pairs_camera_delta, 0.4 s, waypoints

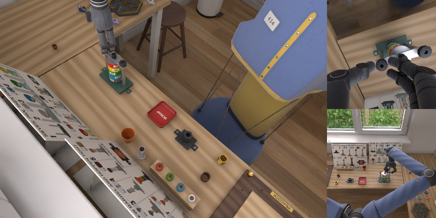R -230 -255 940, -11 51 86, 42 80 -42, 26, tips 0 -25 177, 15 23 178, -15 23 179. Base. Camera 1621, 11 -51 -85

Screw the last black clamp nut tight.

position x=-2 y=+1 z=+0 rotation rx=+4.5 ry=-21.5 rz=-36.4 grip=-1 thumb thumb_x=+0 thumb_y=+0 thumb_z=+0 index index_x=+0 index_y=+0 index_z=+0 middle middle_x=+0 middle_y=+0 middle_z=+0
